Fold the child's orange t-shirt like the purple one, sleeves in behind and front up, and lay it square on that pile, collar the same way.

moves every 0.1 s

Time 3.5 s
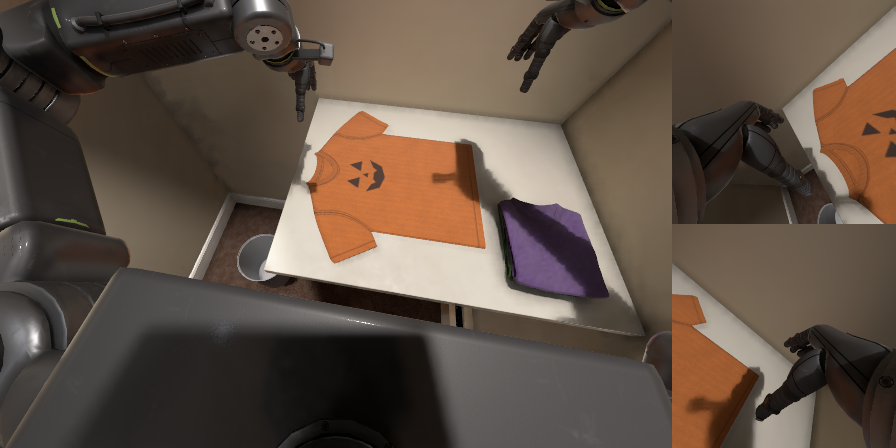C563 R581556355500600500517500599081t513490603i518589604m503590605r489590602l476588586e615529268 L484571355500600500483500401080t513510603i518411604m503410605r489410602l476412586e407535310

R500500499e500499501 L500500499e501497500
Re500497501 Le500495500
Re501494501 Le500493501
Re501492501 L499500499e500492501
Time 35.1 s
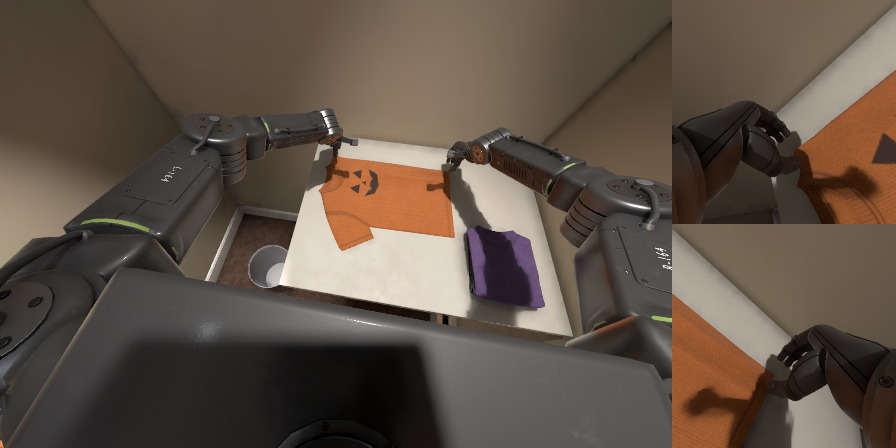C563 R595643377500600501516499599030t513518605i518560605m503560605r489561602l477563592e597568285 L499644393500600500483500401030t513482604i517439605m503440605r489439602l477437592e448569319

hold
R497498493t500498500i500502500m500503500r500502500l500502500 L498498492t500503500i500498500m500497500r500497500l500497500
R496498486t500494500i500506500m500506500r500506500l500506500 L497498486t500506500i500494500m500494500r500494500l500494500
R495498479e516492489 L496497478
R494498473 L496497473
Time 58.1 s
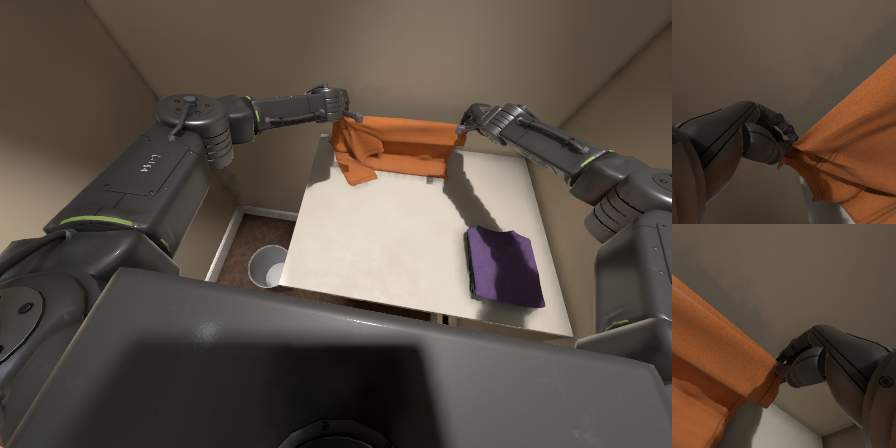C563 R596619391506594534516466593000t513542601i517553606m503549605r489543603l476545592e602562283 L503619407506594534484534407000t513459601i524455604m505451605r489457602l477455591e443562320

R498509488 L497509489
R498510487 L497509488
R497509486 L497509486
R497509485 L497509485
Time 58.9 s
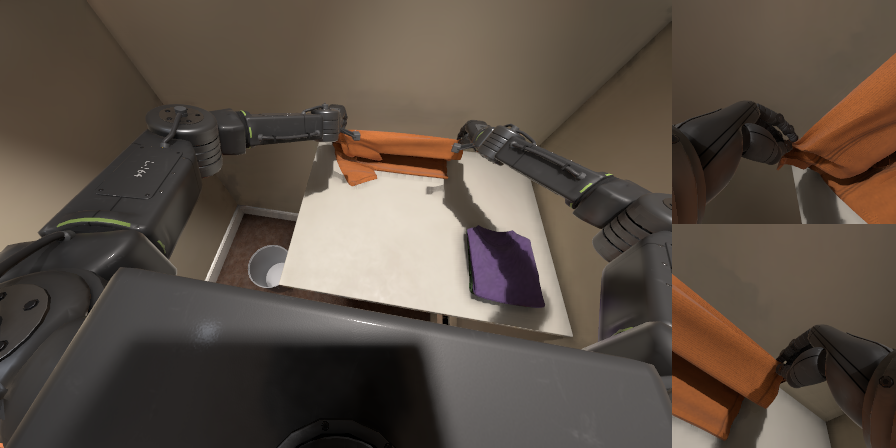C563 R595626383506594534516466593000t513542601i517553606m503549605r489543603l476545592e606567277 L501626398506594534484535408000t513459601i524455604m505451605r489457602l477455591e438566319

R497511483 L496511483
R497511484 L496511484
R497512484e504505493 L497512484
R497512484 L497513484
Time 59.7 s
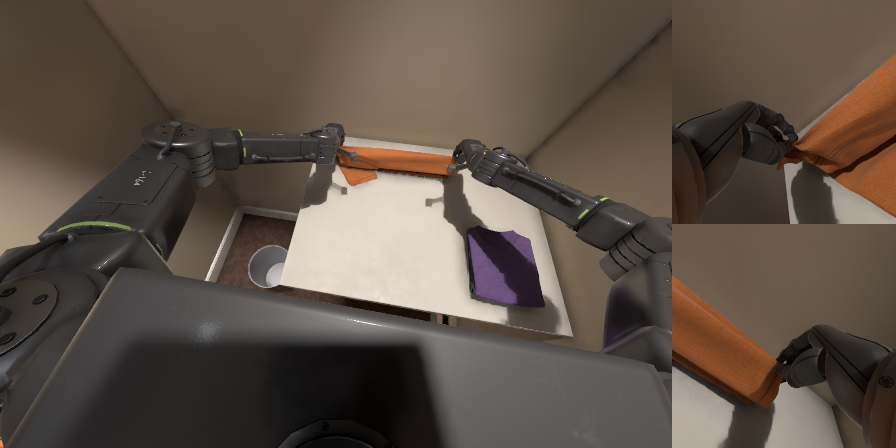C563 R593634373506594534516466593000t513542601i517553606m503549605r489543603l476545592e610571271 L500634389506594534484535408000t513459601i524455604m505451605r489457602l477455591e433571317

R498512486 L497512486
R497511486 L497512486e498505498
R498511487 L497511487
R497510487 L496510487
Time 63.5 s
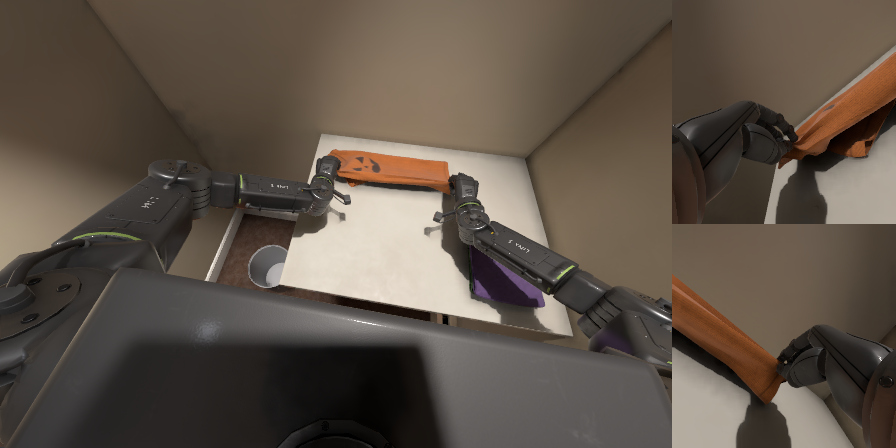C563 R591645357511577563513436575000t513543601i517553606m502549605r489543603l476544592e610590251 L497645373510582556486557419000t513459601i524455604m505451605r489457602l477455591e427585309

R498505492499500500500 L498505492
R498505492 L498505492499500500500
R498505491497500501500 L498506492
R498505491496500501500 L498506492498500501500
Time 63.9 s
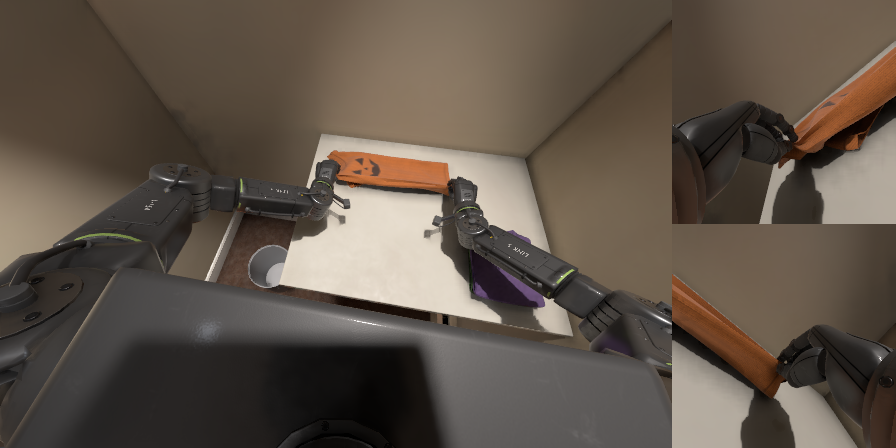C563 R590647355511577562513437576000t513543601i517553606m502549605r489543603l476544592e610591250 L497647371510582556487557419000t513459601i524455604m505451605r489457602l477455591e426586308

R498506491496500501500 L497506491498500501500
R498506492496500501500 L497506492498500501500
R499506492495500501500 L497506492497500500500
R499505493494500501500 L498505493497500500500
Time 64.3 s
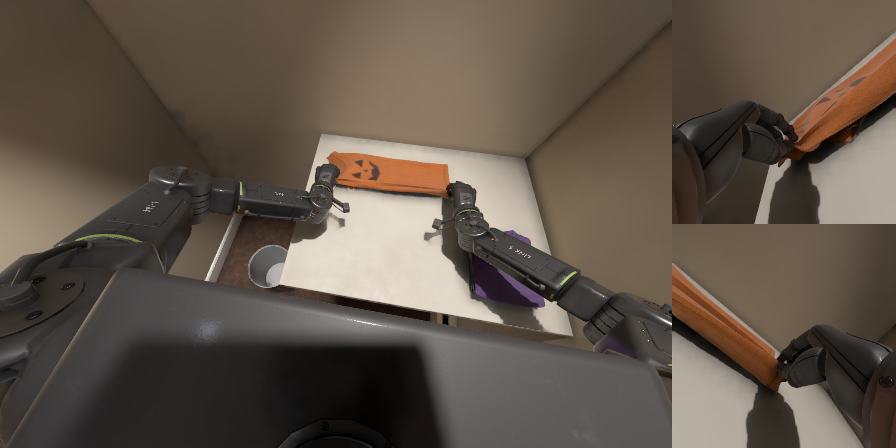C563 R590649352510581559514441579000t513543601i517553606m502549605r489543603l476544592e611590249 L496649368509584554486555418000t513459601i524455604m505451605r489457602l477455591e426587307

R499505493494500501500 L498505493497500500500e501498501
R499504494495500501500 L498504494497500501500
R499504495495500500500 L499504494497500501500
R499504496496500500500 L499504495
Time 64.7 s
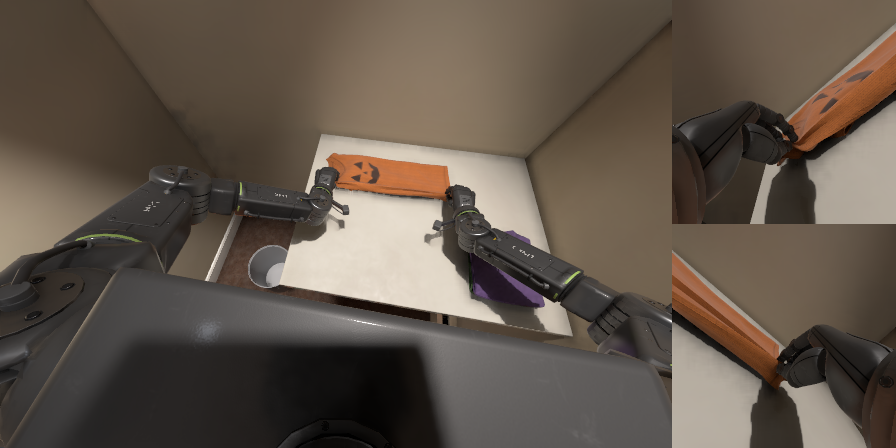C563 R590651350509584553514446583000t513543601i517553606m502549605r489543603l476544592e612589249 L496651366509586551486552416000t513459601i524455604m505451605r489457602l477455591e426587307

R499502497497500500500 L499503496498500500500
hold
hold
hold
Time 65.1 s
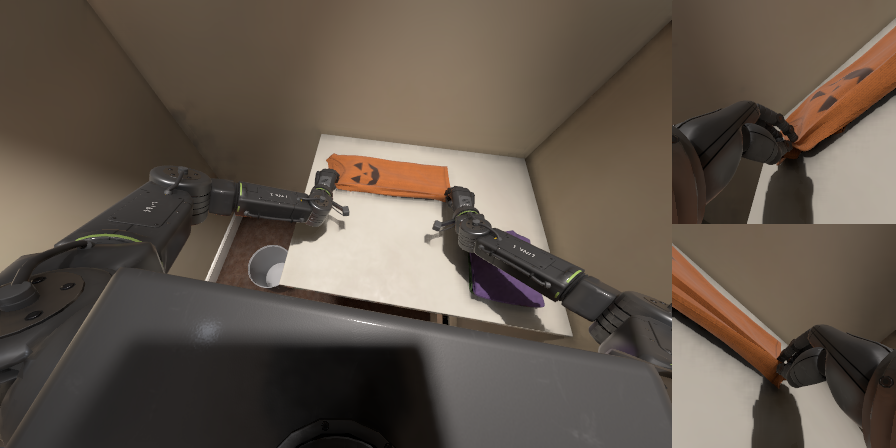C563 R590652349509586551514448584000t513543601i517553606m502549605r489543603l476544592e612589249 L496652365508586550486550415000t513459601i524455604m505451605r489457602l477455591e426587307

hold
R499500497 L499499498
R499500496 L498500497
R499501494 L498500495
R498501494 L498501495
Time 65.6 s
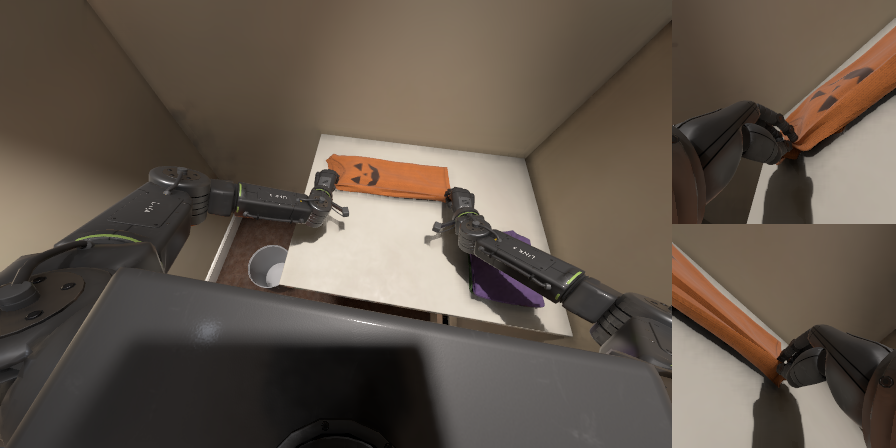C563 R589652348509586551514448584000t513543601i517553606m502549605r489543603l476544592e612589248 L496652364509587549486550415000t513459601i524455604m505451605r489457602l477455591e425587307

R498502493 L499501494
R498502493 L499501494
R498502493 L499501494
R498501494
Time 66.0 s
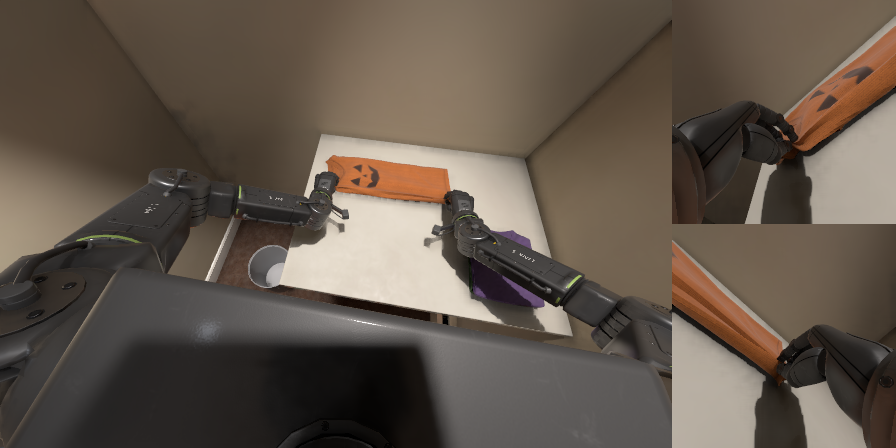C563 R589653346509586551514448584000t513543601i517553606m502549605r489543603l476544592e612589247 L496653363508586549486550415000t513459601i524455604m505451605r489457602l477455591e425587307

L499500497
R499500497
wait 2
R500499499
hold
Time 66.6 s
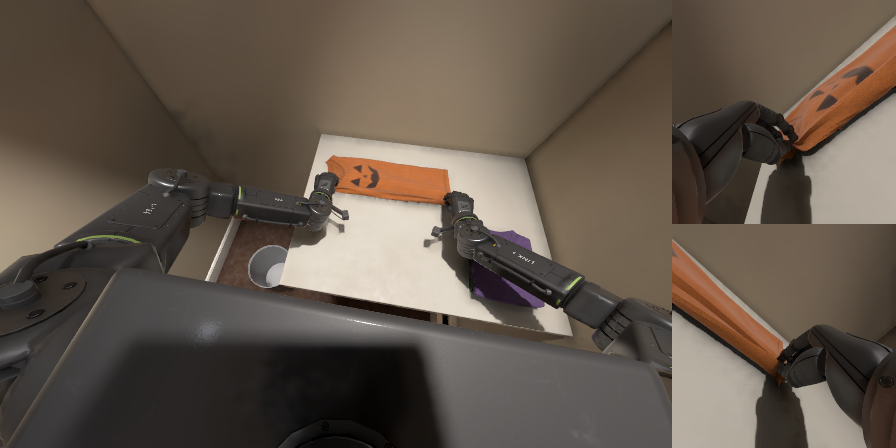C563 R589653346509586551514448584000t513543601i517553606m502549605r489543603l476544592e612589247 L496653363509587549486550415000t513459601i524455604m505451605r489457602l477455591e425588306

hold
hold
L498499499
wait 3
Rt505525483 L499500499t505474482
Rt503516490i500481492m502492496r500503500l500503500 Lt503482490i493510496m499508497r500497500l499497501
Rt501498500i500492497m502499499r500507500l500506500 Lt501501499i493499500m499500499r500493500l499493501
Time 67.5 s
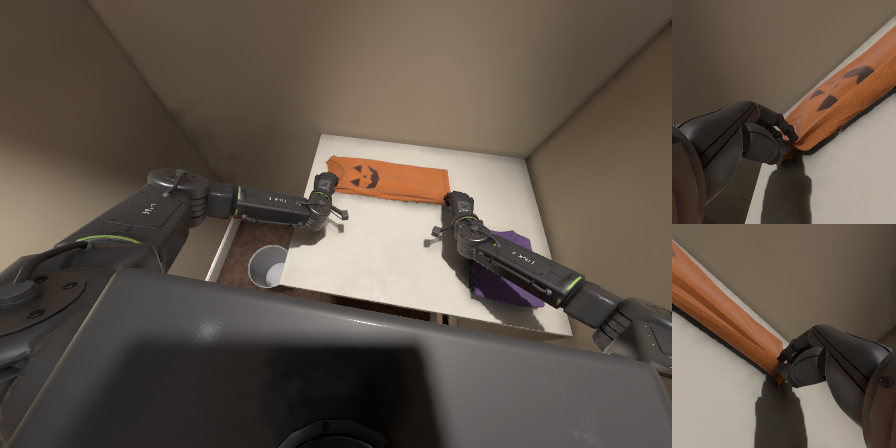C563 R589653346509586551514448584000t513542601i518553606m502549605r489544603l476545592e612589247 L495653362509587549486550415000t512459601i524455604m504451605r489457602l477455592e424588306

Rt500484504i500500499m501504500r501507499l500508500 Lt500515503i494493501m499495500r500492500l500493500
Rt499482503i498501499m500505499r500508500 Lt501517503i497492501m500495500r500492500l500492500
Rt499483503i499503500m500505500r500506500l500506500 Lt501516503i498493501r500493500
Rt499493501i500502500m500502500l501504500 Lt500506501i499497500r500496500l500496500
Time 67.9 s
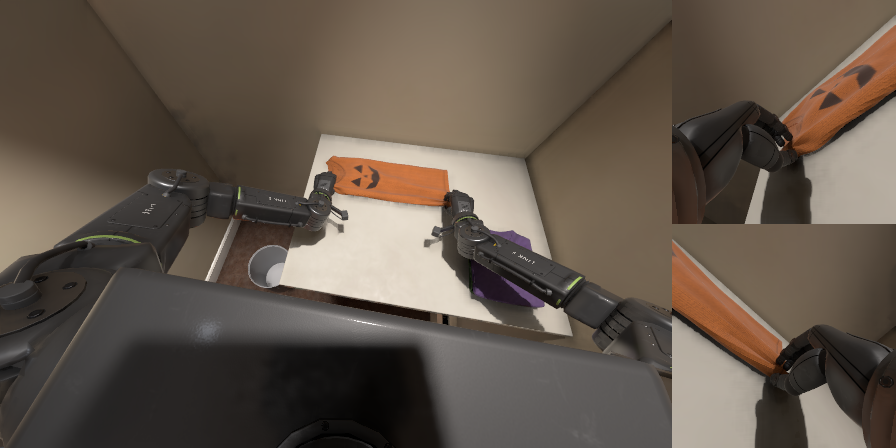C563 R589653346509586551514448584016t513525604i517553605m503554605r489553602l476553592e612589247 L495653362508587549486550415016t512475604i518446606m503446605r489447602l476445592e424588306

Rt500499500 Lt500501500
Rt500498500i500503500m500502500r500503500l500504500 Lt500501500i500498500m500498500r500498500l500497500
R499498498t500495500i500506500m500505500r500506500l500506500 L500498498t500504500i500495500m500495500r500495500l500494500
R499497497r500505500 L499497497m500495500
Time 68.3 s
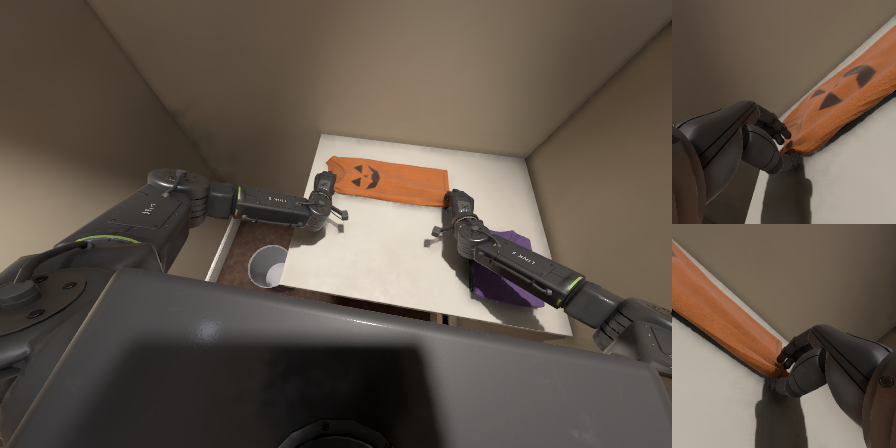C563 R589653346509586551514448584024t513522604i517558605m503558605r489558602l477560592e613589247 L495653362509587549486550415024t512479605i517442605m503442605r489442602l476440592e424588306

R499495495t500495500 L498494495t500503500
R498492492499500500500 L498492493
R498486491496500501500t500499500 L498487491497500501500
R498481490492500502500 L498482489494500502500
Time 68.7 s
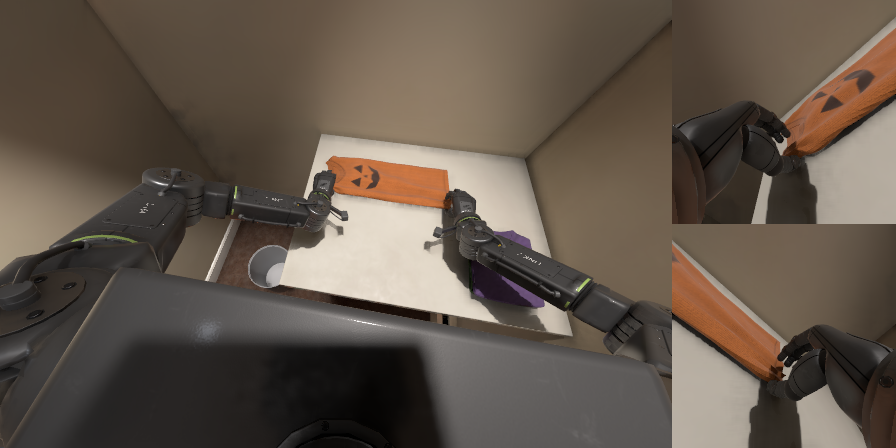C563 R588650343508587549515450586029t513518604i518560605m503559605r489560602l477562592e614587245 L495650360508587548485549414027t512481604i517441605m503440605r489440602l477438592e423587306

R498476490488500502500 L497476489490500502500e489481508
R497472489486500502500t500501500 L497472489487500502500e489477509
R497470491485500503500 L498469491486500502500e489474510
R498470493486500503500 L499470493486500503500
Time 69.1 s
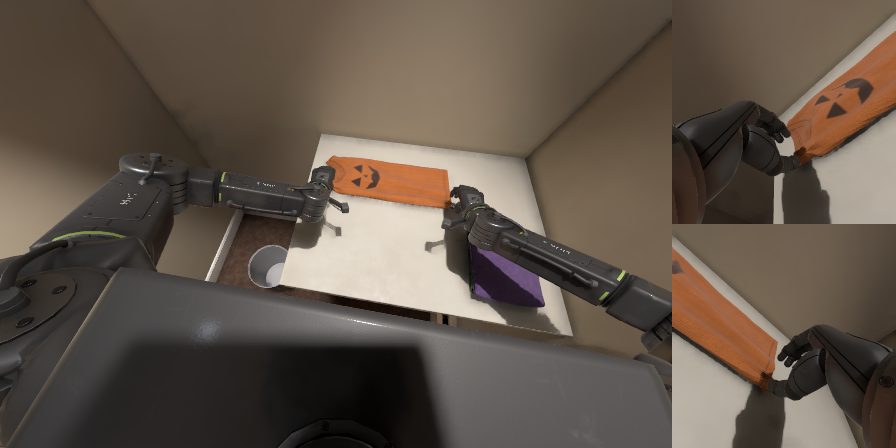C563 R588642340506593535516464592028t513519604i518560605m503560605r489560602l477562592e619579245 L494641357506593536485536408028t512481604i517441605m503440605r489440602l476438592e419580309

R498478495489499502500 L499478495490500502500
hold
R499495498 L499495498
L499498500499500500500
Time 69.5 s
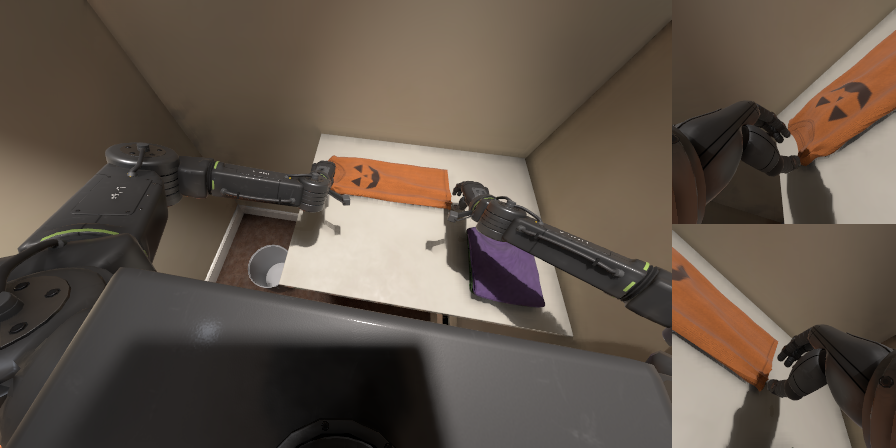C563 R588638339505596528516471594028t513519604i518560605m503560605r489560602l477562592e621574246 L494637356504596529484530406028t512481604i517441605m503440605r489440602l476438592e417576310

hold
hold
hold
B502497505
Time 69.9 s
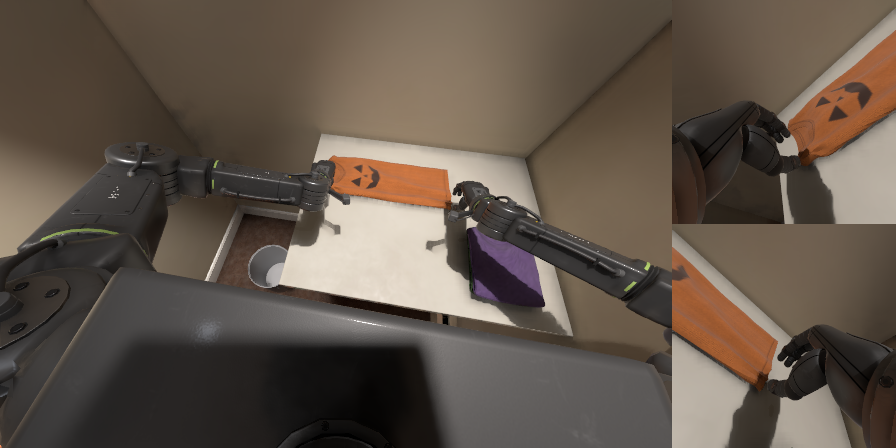C563 R588638339505596528516471595028t513519604i518560605m503560605r489560602l477562592e621573246 L494637356505596529484529406028t512481604i517441605m503440605r489440602l476438592e417575310

B506490519
B512480537
L502500500 B517474549
B518473551
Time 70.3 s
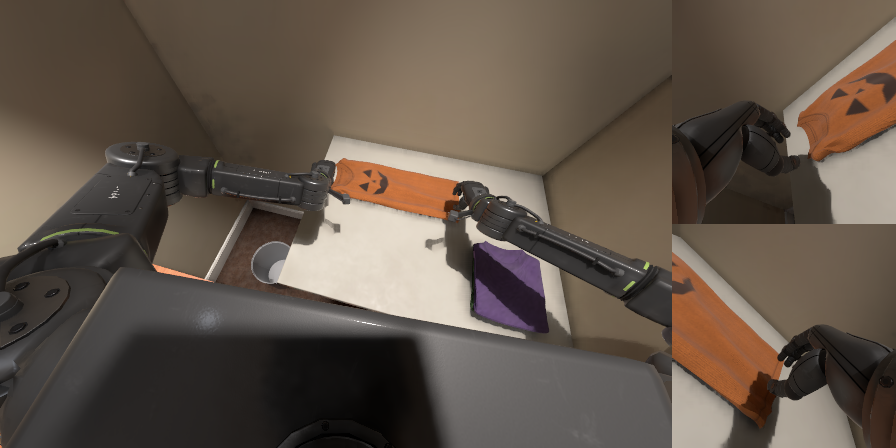C563 R588638340505596528516471594028t513519604i518560605m503560605r489560602l477562592e620574244 L494637356505596529484529406028t512481604i517441605m503440605r489440602l476438592e418575312

B515478541
B508487524
hold
hold
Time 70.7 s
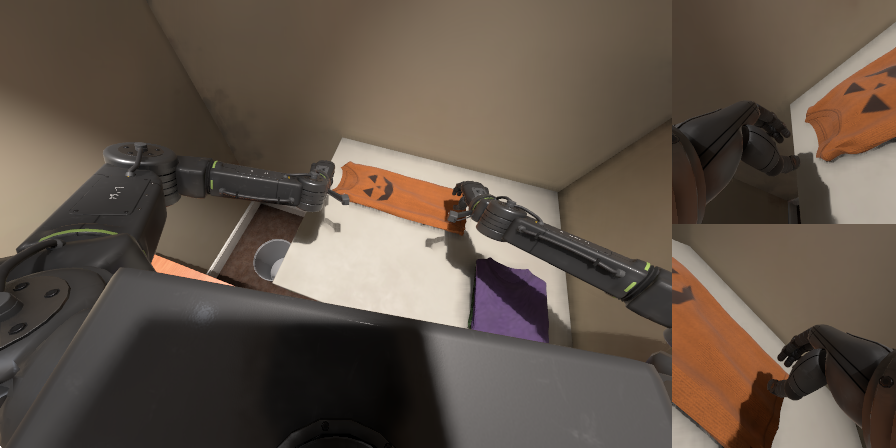C563 R587638339504596528516471595028t513519604i518560605m503560605r489560602l477562592e620573246 L493637355504596529484529406028t512481604i517441605m503440605r489440602l476438592e416575309

hold
hold
hold
hold
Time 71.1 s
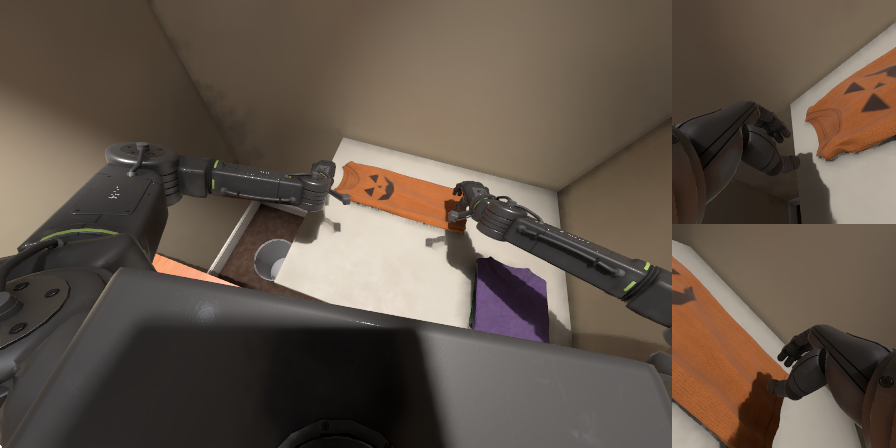C563 R588638339504596528516471595028t513519604i518560605m503560605r489560602l477562592e621573246 L494637356504596529484529406028t512481604i517441605m503440605r489440602l476438592e417575310

hold
hold
hold
hold
